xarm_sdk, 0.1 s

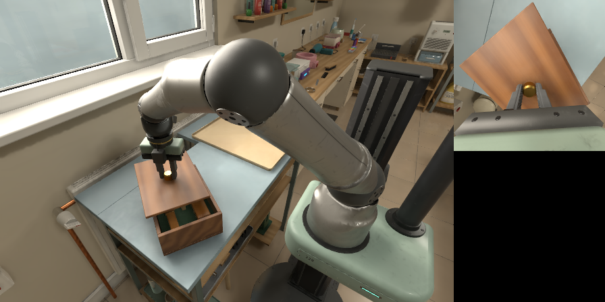R 180 -466 143, 0 0 -100, -49 87 0, 27. Base. Camera 515 -13 625, -66 -46 -60, -57 82 -1
arm.set_servo_cartesian([180.4, -465.8, 142.7, -179.9, 0.1, -150.4])
arm.set_gripper_position(210)
base.move(0.0, 0.0, 0.0)

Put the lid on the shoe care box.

arm.set_servo_cartesian([186.6, -436.4, 138.7, -179.8, 0.1, -150.4])
arm.set_gripper_position(131)
base.move(-0.2, -0.1, 0.0)
